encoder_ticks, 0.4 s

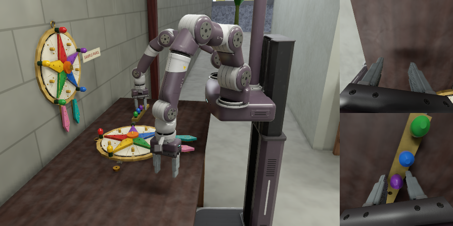R joints 17 54 25 65 0 36 51, 520 -326 36, 0 0 -100, 93 37 0, 42. L joints 44 22 41 95 0 22 -155, 317 431 94, 0 0 -100, 93 -36 0, 58. Torso joints 784. Base. Camera 254 1251 642, 5 -93 -37, -100 -5 -2
2239,2661,2331,2790,2051,2457,2631,42,2543,2297,2515,3130,2051,2293,283,58,784,0,0,2048

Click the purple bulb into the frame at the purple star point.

2240,2661,2329,2789,2050,2461,2631,18,2543,2297,2515,3130,2051,2293,283,58,784,0,0,2048
